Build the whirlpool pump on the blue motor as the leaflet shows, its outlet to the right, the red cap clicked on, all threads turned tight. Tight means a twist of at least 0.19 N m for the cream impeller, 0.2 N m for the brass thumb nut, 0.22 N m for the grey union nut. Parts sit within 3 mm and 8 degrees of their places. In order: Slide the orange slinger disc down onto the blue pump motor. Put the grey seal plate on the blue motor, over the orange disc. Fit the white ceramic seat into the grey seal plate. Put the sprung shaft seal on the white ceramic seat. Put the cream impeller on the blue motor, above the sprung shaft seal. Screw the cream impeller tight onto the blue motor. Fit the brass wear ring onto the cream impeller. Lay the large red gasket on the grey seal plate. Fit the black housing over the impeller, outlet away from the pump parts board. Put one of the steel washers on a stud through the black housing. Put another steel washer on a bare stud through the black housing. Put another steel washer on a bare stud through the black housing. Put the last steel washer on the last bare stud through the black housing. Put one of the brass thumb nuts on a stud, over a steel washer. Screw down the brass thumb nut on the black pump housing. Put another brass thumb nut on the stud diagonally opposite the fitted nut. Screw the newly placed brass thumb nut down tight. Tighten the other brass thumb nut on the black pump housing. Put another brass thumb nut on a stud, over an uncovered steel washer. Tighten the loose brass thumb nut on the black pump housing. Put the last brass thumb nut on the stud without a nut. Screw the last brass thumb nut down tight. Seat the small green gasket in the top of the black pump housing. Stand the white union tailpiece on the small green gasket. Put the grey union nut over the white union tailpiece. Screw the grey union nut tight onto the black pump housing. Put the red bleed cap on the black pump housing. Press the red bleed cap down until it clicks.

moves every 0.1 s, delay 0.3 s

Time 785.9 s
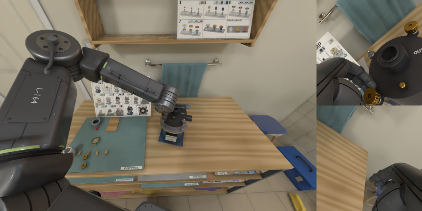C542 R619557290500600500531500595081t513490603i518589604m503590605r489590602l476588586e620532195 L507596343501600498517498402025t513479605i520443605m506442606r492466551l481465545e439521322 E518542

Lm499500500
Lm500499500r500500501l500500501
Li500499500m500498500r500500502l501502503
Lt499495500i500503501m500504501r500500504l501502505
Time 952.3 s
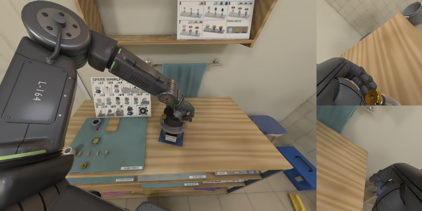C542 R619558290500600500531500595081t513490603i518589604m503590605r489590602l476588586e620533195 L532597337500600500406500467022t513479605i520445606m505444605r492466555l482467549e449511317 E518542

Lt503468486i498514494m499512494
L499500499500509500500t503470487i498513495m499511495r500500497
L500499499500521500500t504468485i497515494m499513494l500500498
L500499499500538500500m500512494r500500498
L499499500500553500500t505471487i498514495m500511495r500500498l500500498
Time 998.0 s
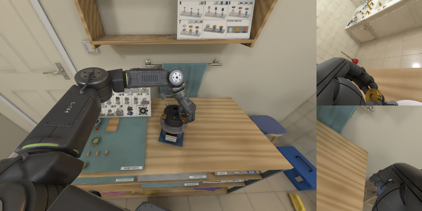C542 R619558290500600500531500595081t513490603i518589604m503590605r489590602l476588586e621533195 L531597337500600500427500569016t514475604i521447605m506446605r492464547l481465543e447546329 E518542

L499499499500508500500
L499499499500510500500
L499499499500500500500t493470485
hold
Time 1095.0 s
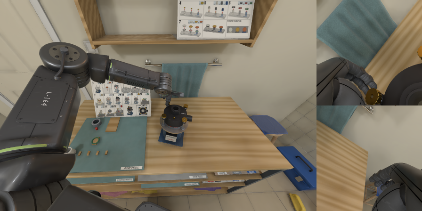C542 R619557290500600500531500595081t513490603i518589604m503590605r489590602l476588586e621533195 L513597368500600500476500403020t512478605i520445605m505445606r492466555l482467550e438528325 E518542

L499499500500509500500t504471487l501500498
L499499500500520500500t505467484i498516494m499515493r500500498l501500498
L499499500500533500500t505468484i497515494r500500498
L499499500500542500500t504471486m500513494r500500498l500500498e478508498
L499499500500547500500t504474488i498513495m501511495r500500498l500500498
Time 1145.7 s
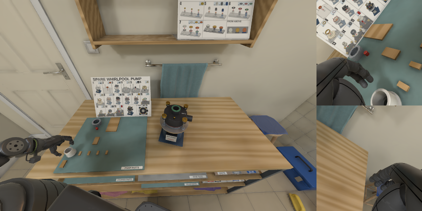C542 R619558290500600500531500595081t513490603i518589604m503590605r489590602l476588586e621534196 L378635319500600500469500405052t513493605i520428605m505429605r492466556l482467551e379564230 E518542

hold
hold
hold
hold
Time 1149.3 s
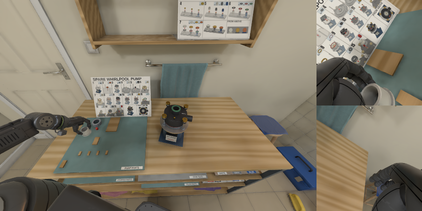C542 R619558290500600500531500595081t513490603i518589604m503590605r489590602l476588586e622534196 L399622343500600499460499408033t513484604i520439605m505439605r491465547l482465542e375559252 E518542

L567471530501506499500
L569471526501506499500
L570472523500506500500
L572472519500506500500
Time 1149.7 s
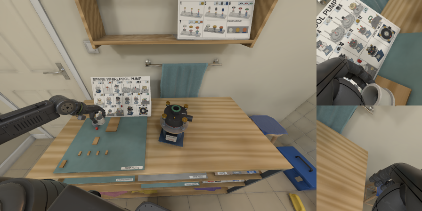C542 R619558290500600500531500595081t513490603i518589604m503590605r489590602l476588586e621534196 L419614355500600499454499411033t513484604i520439605m505439605r491465547l482465542e376557269 E518542

L573472515500505500500
L574472512501505500500
L574473508501505499500e533483548
L574473504501506499500
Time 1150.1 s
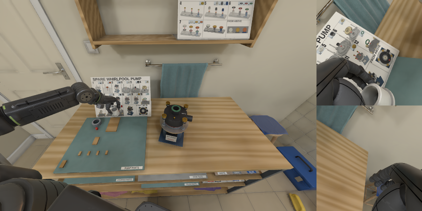C542 R619557290500600500531500595081t513490603i518589604m503590605r489590602l476588586e621534196 L440605363500600499449499414033t513484604i520439605m505439605r491465547l482465542e381554285 E518542

L574473500501506499500
L574473496500506500500
L575473493500506500500
L574473489500506500500
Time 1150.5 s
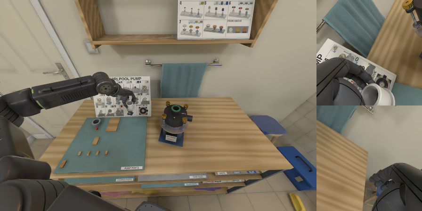C542 R619557290500600500531500595081t513490603i518589604m503590605r489590602l476588586e621534195 L462597366500600500444500417033t513484604i520439605m505439605r491465547l482465542e391549301 E518542

L574474485500505499500e548479532
L573474481501505499500
L571474478500505499500
L567475476500505500500
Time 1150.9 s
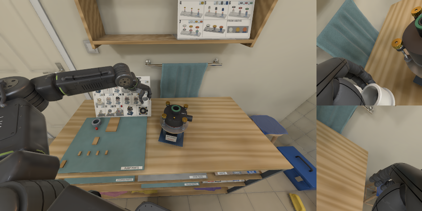C542 R619557290500600500531500595081t513490603i518589604m503590605r489590602l476588586e621534195 L485589365499600499439499421033t513484604i520439605m505439605r491465547l482465542e404544313 E518542

L561477475500505500500
L551484477500504499500e541485512
L539496481501503499500
L525503487500502499500
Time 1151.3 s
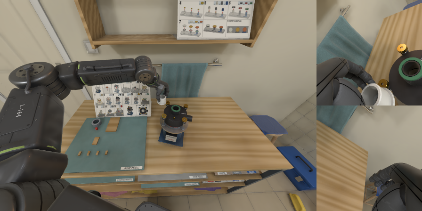C542 R619557290500600500531500595081t513490603i518589604m503590605r489590602l476588586e621534195 L507581360499600500435499424033t513484604i520439605m505439605r491465547l482465542e419538321 E518542

L513506492
hold
hold
hold
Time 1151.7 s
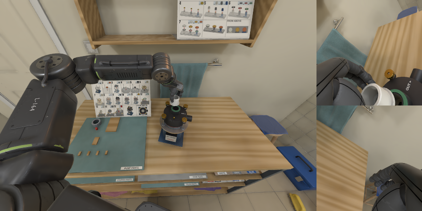C542 R619558290500600500531500595081t513490603i518589604m503590605r489590602l476588586e621534195 L521578353499600500432500426033t513484604i520439605m505439605r491465547l482465542e430534325 E518542

hold
hold
hold
L498499500
hold
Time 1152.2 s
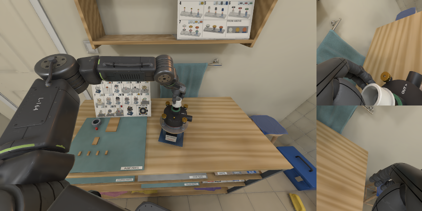C542 R619558290500600500531500595081t513490603i518589604m503590605r489590602l476588586e621534195 L523579353500600499432499427033t513484604i520439605m505439605r491465547l482465542e432534325 E518542

L497499499
L498499499
L498499499
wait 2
L499500499
L499502499501501500500
L499504499
L499506498
L499507498
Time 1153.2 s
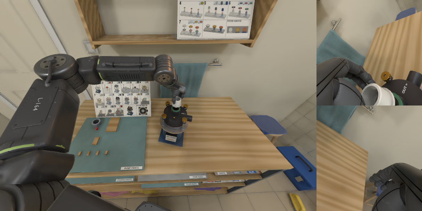C542 R619558290500600500531500595081t513490603i518589604m503590605r489590602l476588586e621534195 L523579353500600499432500427033t513484604i520439605m505439605r491465547l482465542e431534325 E518542

L499507498
L499506499
hold
L499503500
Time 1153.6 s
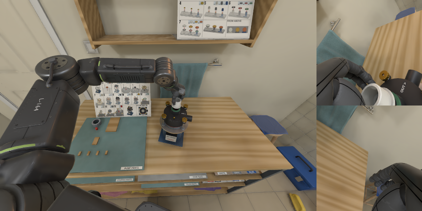C542 R619558290500600500531500595081t513490603i518589604m503590605r489590602l476588586e621534195 L523581352500600500431500427033t513484604i520439605m505439605r491465547l482465542e431535325 E518542

L499502499
L499502499
L499502499
L499502499
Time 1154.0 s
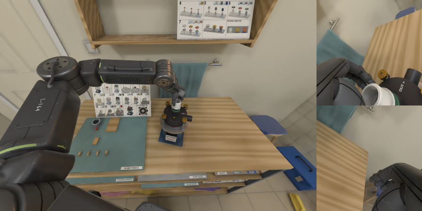C542 R619558290500600500531500595081t513490603i518589604m503590605r489590602l476588586e621534195 L523583353500600500431500427033t513484604i520439605m505439605r491465547l482465542e431536325 E518542

L499502499
L499503499
L498503499
L498503499
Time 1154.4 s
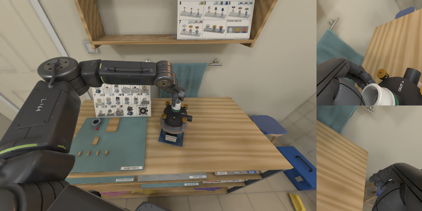C542 R619558290500600500531500595081t513490603i518589604m503590605r489590602l476588586e621534195 L523584352500600500431500427033t513484604i520439605m505439605r491465547l482465542e431537326 E518542

L498503500
hold
L499502499
L499501499
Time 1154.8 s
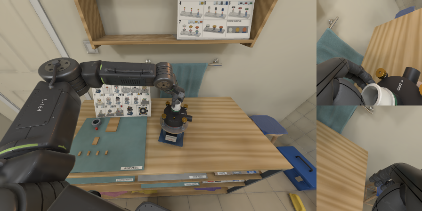C542 R619558290500600500531500595081t513490603i518589604m503590605r489590602l476588586e621534195 L523585352500600500431500427033t513484604i520439605m505439605r491465547l482465542e431537326 E518542

L499501499
hold
hold
hold
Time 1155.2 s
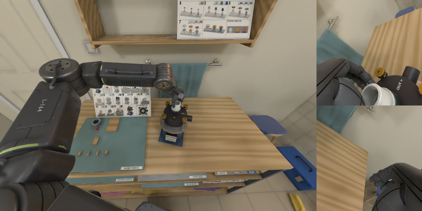C542 R619558290500600500531500595081t513490603i518589604m503590605r489590602l476588586e621534195 L523586352500600500431500427033t513484604i520439605m505439605r491465547l482465542e431538326 E518542

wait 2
Lt500494499i500504499m500503499
Lt500499500i500501500m500501500
Lt500501500i500499500m500499500
Lt500501500i500498500m500498500
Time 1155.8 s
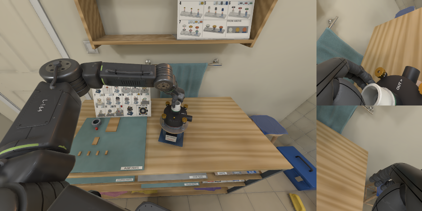C542 R619558290500600500531500595081t513490603i518589604m503590605r489590602l476588586e621534195 L523586353500600500431500427033t513484604i520439605m505439605r491465547l482465542e431538326 E518542

Lt500502500i500497500m500497500
Lt500502500i500497500m500497500
Lt500506500i500493500m500494500r500501502l500500501
Lt500504500r500501505l500502504
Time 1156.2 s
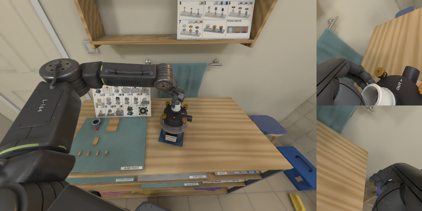C542 R619558290500600500531500595081t513490603i518589604m503590605r489590602l476588586e621534195 L523586353500600500431500427037t513486604i520437605m505437605r491465547l482465542e431538326 E518542

Ll500501503
Ll501502505
Lr500500502
Lr500500502l501501503
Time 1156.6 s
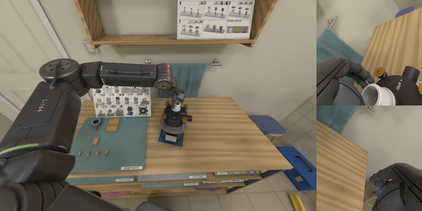C542 R619558290500600500531500595081t513490603i518589604m503590605r489590602l476588586e621534195 L523586353500600500431500427047t513491604i520431606m505431605r491466550l482466545e431538326 E518542

hold
Lr500500502l500500501
L499496499l500500501
L499488499
L499479499r500500501
L499472499
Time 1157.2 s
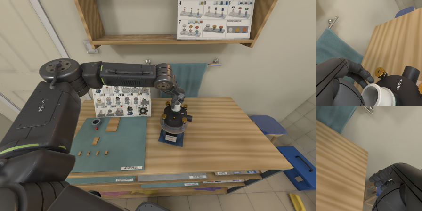C542 R619558290500600500531500595081t513490603i518589604m503590605r489590602l476588586e621534195 L523586353500600500431500427048t513491604i520430605m505431605r491466554l482468549e431538326 E518542

L499472499
hold
L498489499
hold
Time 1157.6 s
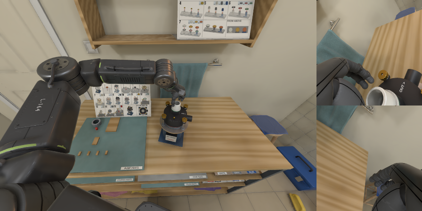C542 R619558290500600500531500595081t513490603i518589604m503590605r489590602l476588586e621534195 L523581352500600500431500427048t513491604i520430605m505431605r491466555l482468550e431536325 E518542

hold
hold
hold
L487499509500503500500t500505500i500495500m500494500e490500497
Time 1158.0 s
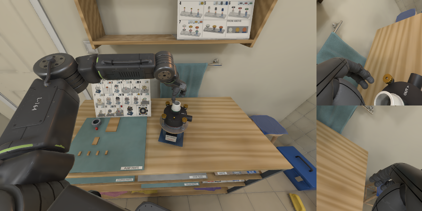C542 R619558290500600500531500595081t513490603i518589604m503590605r489590602l476588586e621534195 L523576353500600500431500427048t513491604i520430605m505431605r491466555l482468550e431534325 E518542

L474498519500507500500t500510500i500490500m500489500
L457499530500510499500t500510500i500490500
L445502537500513499500
L437506539500514499500
L432509538500514500500m500499500
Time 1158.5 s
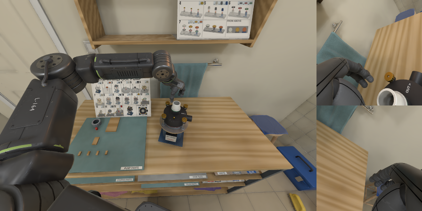C542 R619558290500600500531500595081t513490603i518589604m503590605r489590602l476588586e621534195 L520576354499600500429500429057t513495605i520426606m505426605r491466555l482468550e429534324 E518542

L430512535500512500500e462518483
L428514532500511500500
L427516529501509500500
L427518526501507500500
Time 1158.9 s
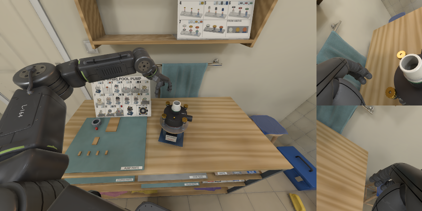C542 R619557290500600500531500595081t513490603i518589604m503590605r489590602l476588586e621534195 L504577366501600500420500440070t513502604i520420606m505420605r492466555l482468550e417540321 E518542

L426521522501505500500
L426523518500503501500
L426525514e476512480
L426527511500499501500e477510479
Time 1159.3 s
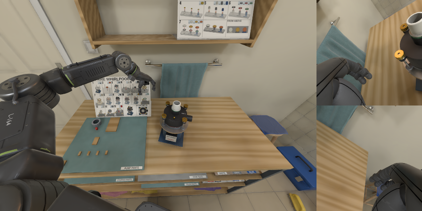C542 R619557290500600500531500595081t513490603i518589604m503590605r489590602l476588586e621534195 L482582376501600500414501449070t513502604i520420606m505420605r491466555l482468550e406546315 E518542

L426529508500497500500
L427531504500495500500
L427532501500493500500
L428534498500491501500
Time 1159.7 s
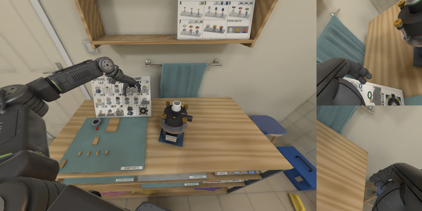C542 R619558290500600500531500595081t513490603i518589604m503590605r489590602l476588586e621534195 L459590381501600500413501451070t513502604i520420606m505420605r491466555l482468550e398550309 E518542

L429536495500490501500
L430537492500489501500
L431538490500488501500
L432539487500487500500
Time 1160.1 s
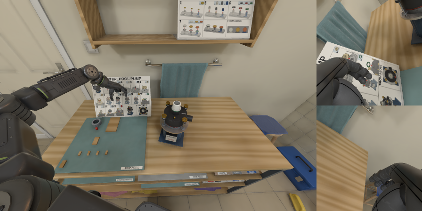C542 R619557290500600500531500595081t513490603i518589604m503590605r489590602l476588586e621534195 L437599383501600500416501445070t513502604i520420606m505420605r492466555l482468550e392554302 E518542

L434540484500486500500
L436541482500486500500
L441539482500486501500
L448537483500488501500
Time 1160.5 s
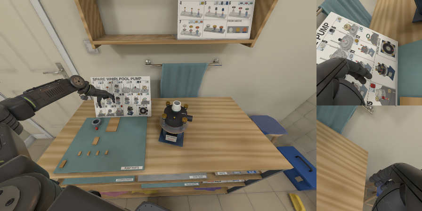C542 R619557290500600500531500595081t513490603i518589604m503590605r489590602l476588586e621534196 L416611380501600500423501436070t513502604i520420606m505420605r491466555l482468550e387556295 E518542

L461534486501490501500
L474531490
L486522493500496501500
hold
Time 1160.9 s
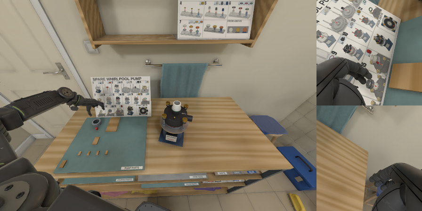C542 R619557290500600500531500595081t513490603i518589604m503590605r489590602l476588586e622534196 L398624375501600500434500425070t513502604i520420606m505420605r492466555l482468550e384558290 E518542

hold
hold
L500500499
hold
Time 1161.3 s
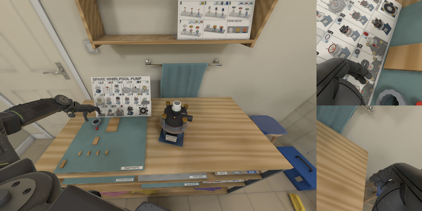C542 R619557290500600500531500595081t513490603i518589604m503590605r489590602l476588586e622534196 L391632373500600500438500422070t513502604i520420606m505420605r491466555l482468550e383559289 E518542

hold
L501509500
L501518500501500500500
L501527500
L500529499e507510512
L501526499e508507513
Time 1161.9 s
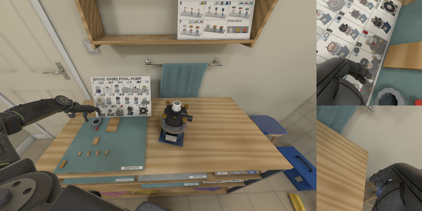C542 R619557290500600500531500595081t513490603i518589604m503590605r489590602l476588586e621534196 L391633373500600500438500421070t513502604i520420606m505420605r492466555l482468550e384560289 E518542

L500521499e507506510
L501513499
hold
hold
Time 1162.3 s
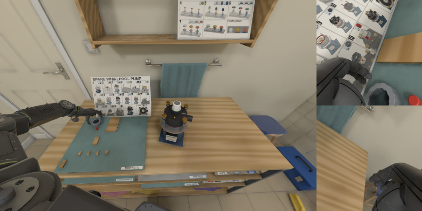C542 R619557290500600500531500595081t513490603i518589604m503590605r489590602l476588586e621534196 L391641373500600500438500421070t513502604i520420606m505420605r492466555l482468550e386562292 E518542

hold
L500499499
hold
hold
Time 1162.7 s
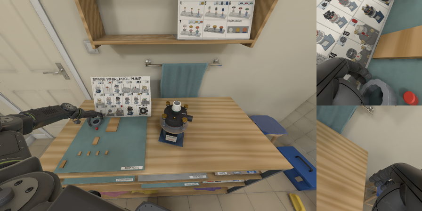C542 R619557290500600500531500595081t513490603i518589604m503590605r489590602l476588586e621534196 L391645373500600501438501421070t513502604i520420606m505420605r492466555l482468550e387563294 E518542

hold
L501499499
L502498499
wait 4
Lt500495500i500504500m500505500
hold
